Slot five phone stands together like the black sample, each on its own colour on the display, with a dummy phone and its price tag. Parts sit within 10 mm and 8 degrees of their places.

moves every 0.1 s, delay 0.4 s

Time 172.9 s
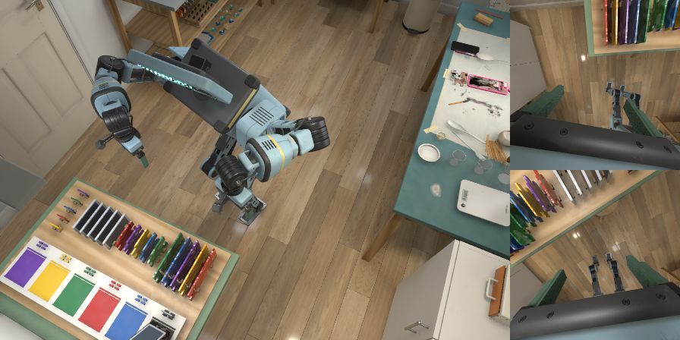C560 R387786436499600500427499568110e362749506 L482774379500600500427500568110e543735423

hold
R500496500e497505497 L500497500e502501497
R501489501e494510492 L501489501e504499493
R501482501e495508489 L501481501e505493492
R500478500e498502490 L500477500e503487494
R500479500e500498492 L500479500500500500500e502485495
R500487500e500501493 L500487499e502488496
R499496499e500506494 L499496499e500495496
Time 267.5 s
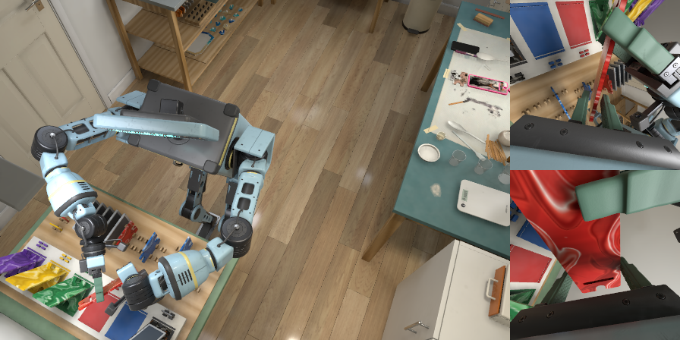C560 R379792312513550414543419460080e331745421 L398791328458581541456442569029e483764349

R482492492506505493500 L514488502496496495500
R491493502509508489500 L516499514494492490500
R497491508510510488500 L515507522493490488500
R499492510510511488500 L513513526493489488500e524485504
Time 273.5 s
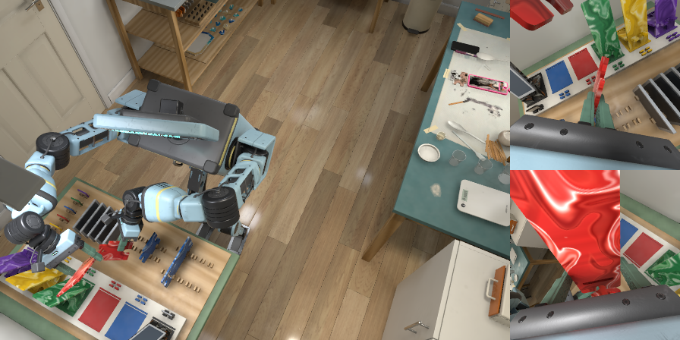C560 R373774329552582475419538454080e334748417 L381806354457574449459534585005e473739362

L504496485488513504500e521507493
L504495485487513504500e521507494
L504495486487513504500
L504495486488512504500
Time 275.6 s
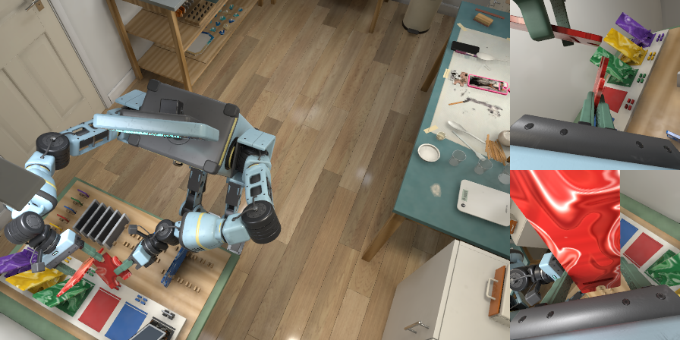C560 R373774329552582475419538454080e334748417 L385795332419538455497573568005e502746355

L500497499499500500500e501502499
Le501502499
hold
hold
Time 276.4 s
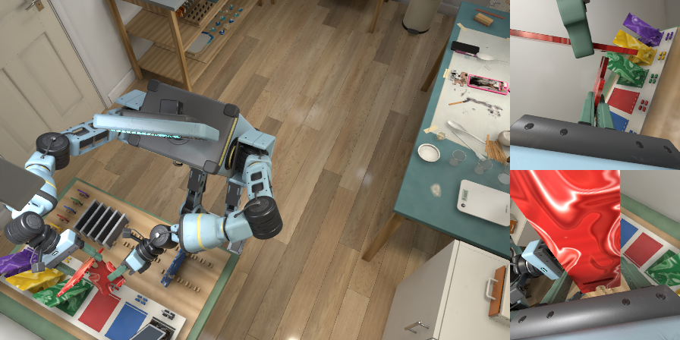C560 R373774329552582475419538454080e334748417 L385786325420539454500576565005e503744356

L499497499e500500500
L498495500e500502499
L498496502e500503498
L498497502e499502499
L497497503e498500500
L496497503e497498501
L496496504e497497501
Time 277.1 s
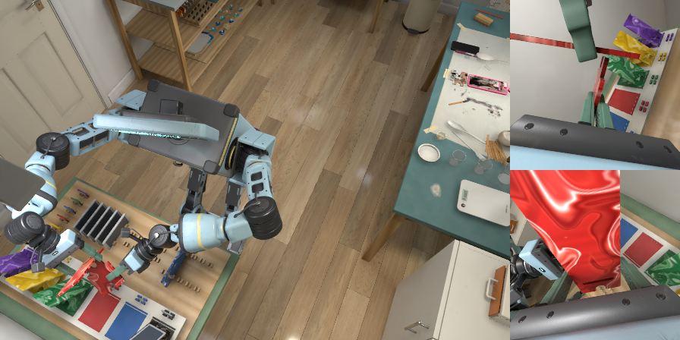C560 R373774329552582475419538454080e334748417 L385785325420539454500576565005e503744356

L497497504e497497501
L496496505e497498501
L496496505e497498501
L496496505e497498501
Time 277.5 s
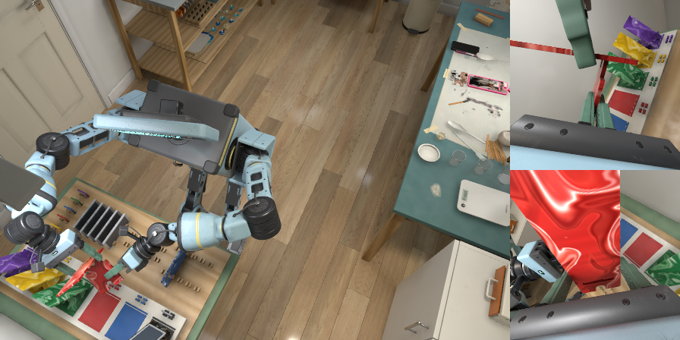C560 R373774329552582475419538454080e334748417 L383784326420539454500576565005e502744356

L496495504e497498501
L495496504e497498501
L495495505e497498501
L496496505e497498501
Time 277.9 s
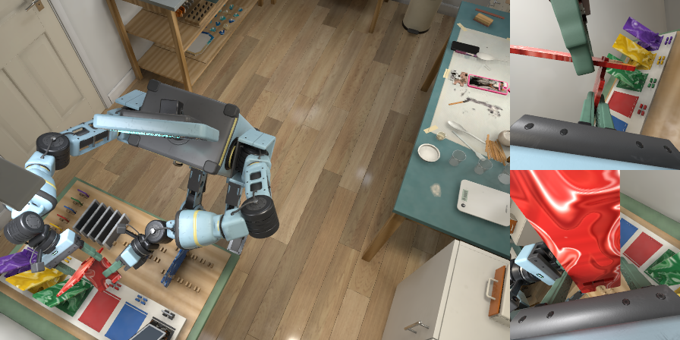C560 R373774330552582476419538454080e334748417 L382783327420539454499576565005e501743356

L496496505e497498501
L496496505e497498501
L497496504e498499500
hold
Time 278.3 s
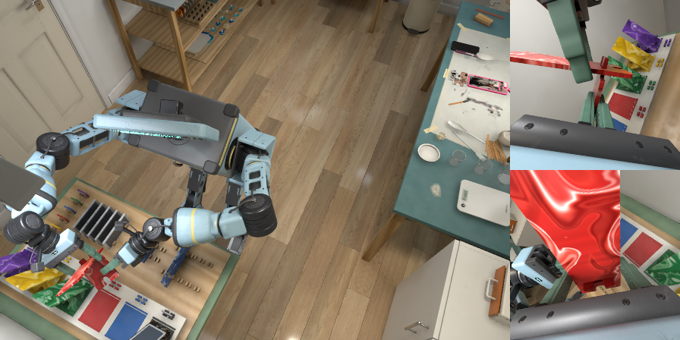C560 R373774330552582476419537454080e334748417 L381781329420539454500576565005e500742357

R501501499500501500500 L498498502
hold
L498498502500501500500
L499498502
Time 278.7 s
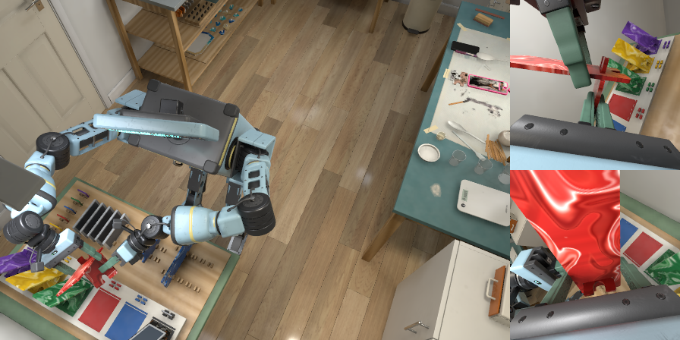C560 R373773330552582476419538454080e334748417 L380780330420539454499576565005e499741357

R502502498
hold
L499499502500501501540
hold
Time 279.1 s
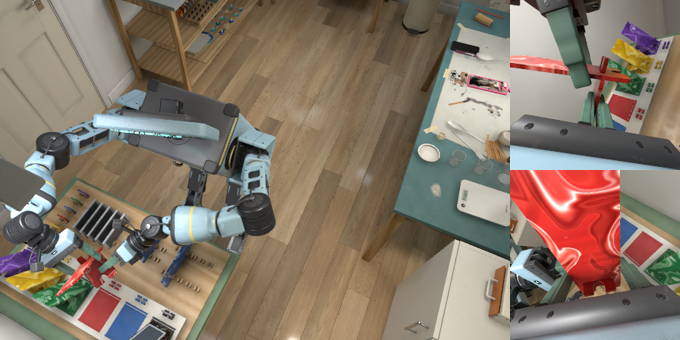C560 R373773330552582476419538455080e334748417 L379780330420539454500576565005e498741357

hold
L500500500
hold
hold
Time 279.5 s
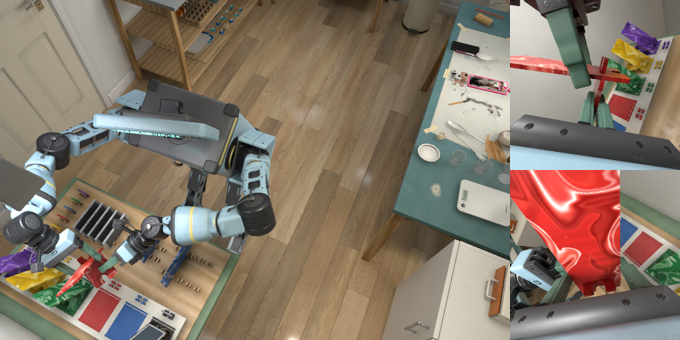C560 R373774329552582476419538455080e334748417 L379780330420539455500576565013e499741357

R500502501499502501500 L506498503e506502500
R499507501497505502500 L516493509e518503500
R499513501496509504500 L525490514502498499479e525503501
R498517501495513505500 L530492518505494498500e527506500
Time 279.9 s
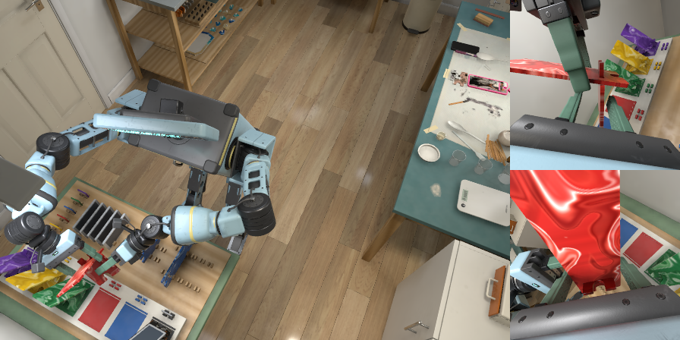C560 R373774329552582476419538455080e334748417 L379780331420539455500576565045e499741357

R498521501494515505500 L528501517508491497500e519509498
R497521502493515506500 L521510512510489497500e507505499
R496521502493515506500 L515515509511487497500e499499500
R496521502493516506500e498488512 L514516509512487496500e496499500
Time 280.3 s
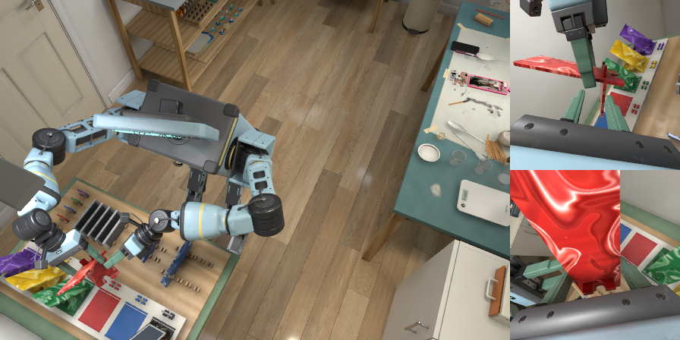C560 R373778329545583467413532462080e331747420 L387777335421540454499574567030e505742357

R497520502494515506500e501490508 L514514510512487496500e495504497
R497521503494515506500e504491505 L514515509512487497500e494505496
R497520502493515506500e506491502 L514515509512487497500
R496520503493516506500e508493498 L514515510512487496500
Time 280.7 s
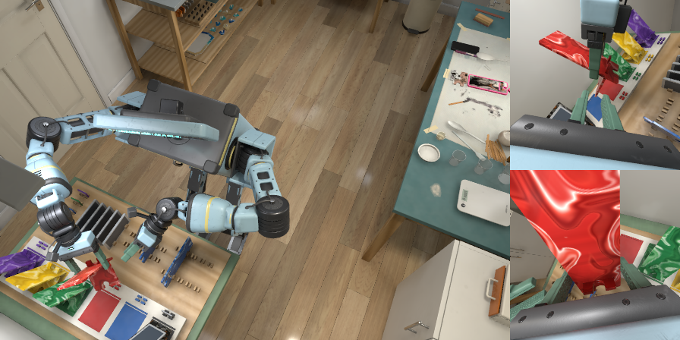C560 R372788330528582449404521481080e326742428 L396781340432551448489563576024e510744357

R495520501494516506500e509497493 L514515510512487496500
R494522498494516506500e508505487 L514515510512487497500
R492525491494516505500e507516480 L514515510512487497500
R487527482495516505500e506527474 L514515510512487496500
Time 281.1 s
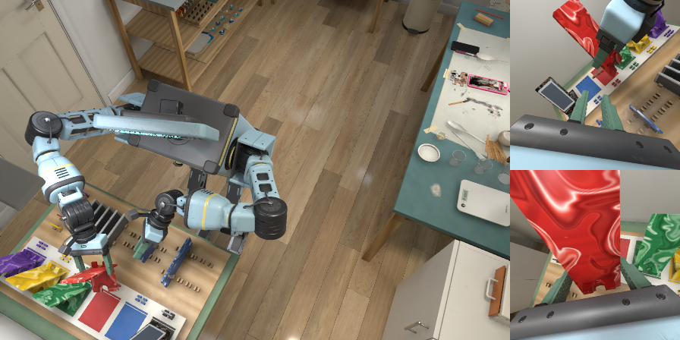C560 R370798331508578438401511502080e327738430 L403788344445564446476549583024e508745356

R484528476496515505500e509531471 L514515511512487496500
R484528473497514504500 L514515511512486496500
R487521477498511503500 L514515511512487497500
R491513485499506502500 L514514511512487497500
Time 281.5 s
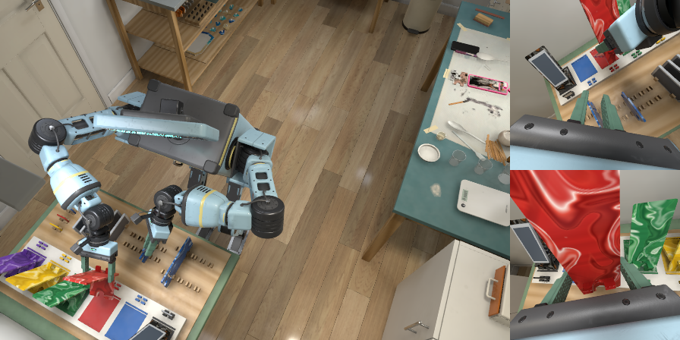C560 R367808329486572432403504525080e331740425 L409794349459576449461536585024e506744356

R495506493499503501500 L514514512512487496500
L514514513512487496500
L514514512512487497500
L514514512512487497500
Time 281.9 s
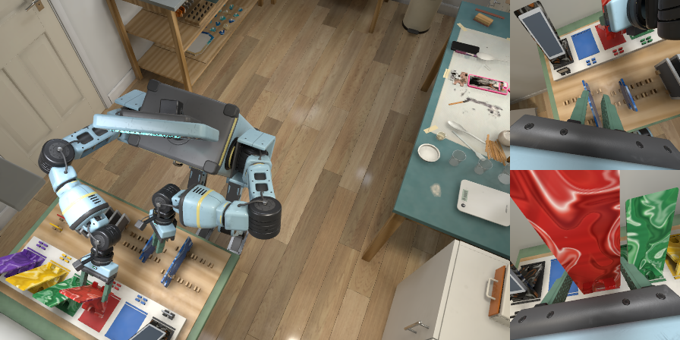C560 R361819319469569434409500542080e336752414 L415801353473586457445523581024e504744356

L514514512512487496500
L513514512512487496500
R500499500500500501500 L513514512512487497500
L514513512512487497500
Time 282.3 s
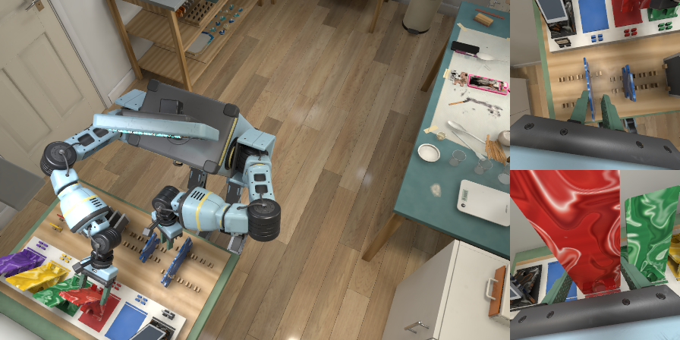C560 R360820318468568434410500544080e337753412 L422807359485594469431512571024e504746355

L513517512512488497500e504509497
L510523511510489497500e502510496
L507524507507492498500e501513495
L503520503e500510496
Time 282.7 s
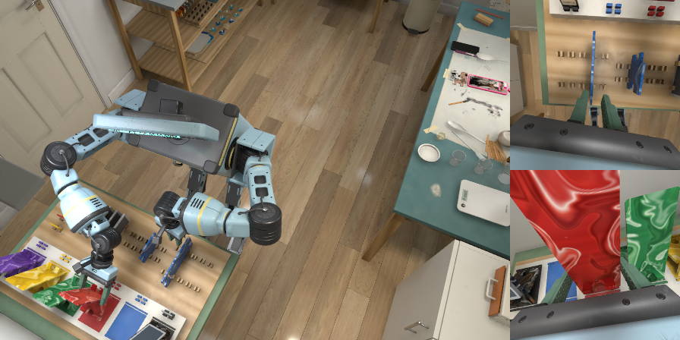C560 R360820318467568434410499544080e337753412 L428813364495599485418504557024e505749354

L501513501501499500500
R500500500
hold
hold
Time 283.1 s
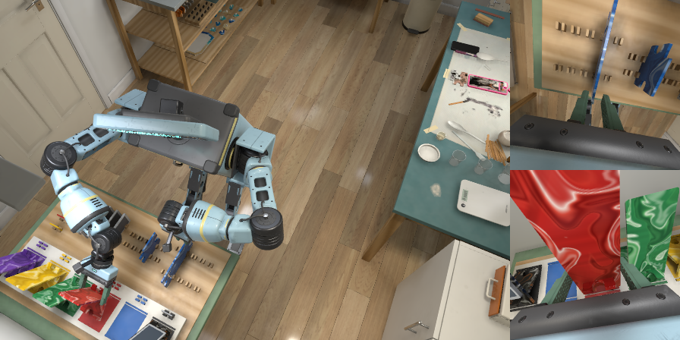C560 R360820318467568434410499544080e337753412 L432823368500600498411501545024e506754352

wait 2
R500510498504500498500
R500521496507500496500
R500525496509500495500
R500521496509500496500e506512492
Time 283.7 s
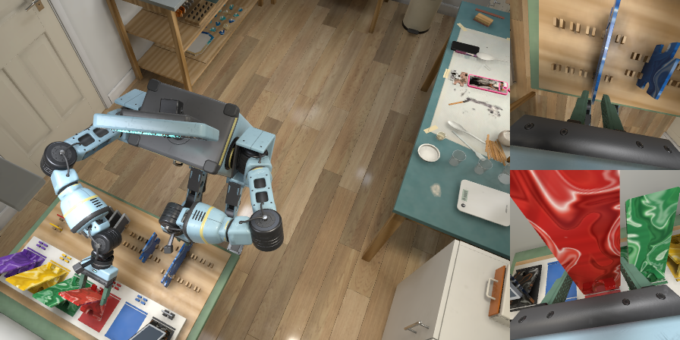C560 R360820317467568434410499544080e337753412 L432825368500600498411500545024e506755351

R500515497508500496500e506508494
R499511498506500497500
R499509498506500497500
R499507498506500497500
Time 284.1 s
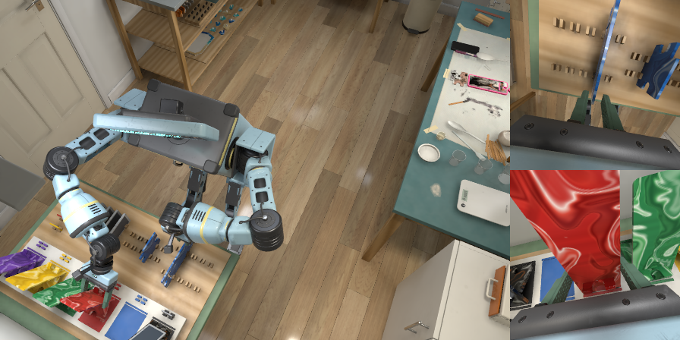C560 R360827316471575441410499544080e338758409 L432825368500600498411500545024e506755351

R500505499504500498500
R500503499502500499517
hold
hold
